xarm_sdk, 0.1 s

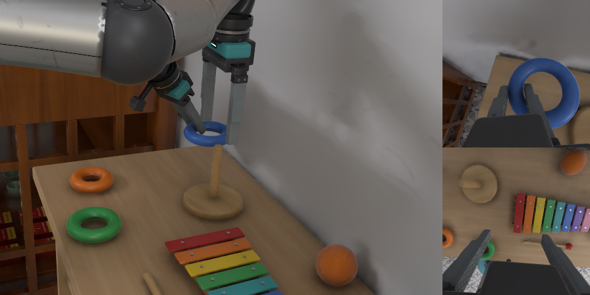R 499 -99 237, 0 0 -100, 0 -100 0, 80. L 610 214 89, 56 12 -82, 29 -96 5, 25. Camera 131 -787 569, 43 79 -43, 89 -44 9
right.set_servo_cartesian([499.5, -98.9, 237.2, -180.0, 0.0, 0.0])
right.set_gripper_position(850)
left.set_servo_cartesian([610.1, 214.1, 89.1, 176.3, -34.9, 18.9])
left.set_gripper_position(267)

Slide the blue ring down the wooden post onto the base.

right.set_servo_cartesian([499.5, -99.1, 236.9, -180.0, 0.0, 0.0])
left.set_servo_cartesian([600.3, 185.6, 129.1, 176.3, -34.9, 15.9])
left.set_gripper_position(13)
